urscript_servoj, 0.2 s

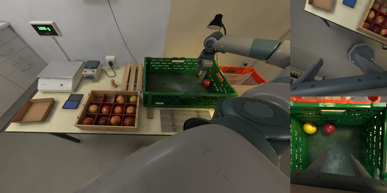R joints 71 93 -79 107 -97 88 -37, 395 -645 178, -8 -11 -99, -79 61 -1, 84. L joints 90 88 -66 133 107 -108 48, 353 452 349, 0 0 -100, 0 -100 0, 128. Torso joints 708. Base. Head -29 55. Camera 116 -35 683, 51 -28 -82, -48 -88 0
servoj([1.2325, 1.6179, -1.3812, 1.8746, -1.6921, 1.5294, -0.6411]) # right
rq_move(88) # right
servoj([1.5724, 1.5351, -1.1438, 2.3224, 1.8732, -1.8797, 0.8350]) # left
rq_move(0) # left
set_torso([0.708])
set_base([0.000, 0.000, 0.0000])
set_head([-0.5025, 0.9520])

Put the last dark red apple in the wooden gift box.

servoj([1.1906, 1.6369, -1.3953, 1.6969, -1.7038, 1.4541, -0.8962]) # right
set_base([0.000, 0.000, -0.0002])
set_head([-0.5025, 0.9500])
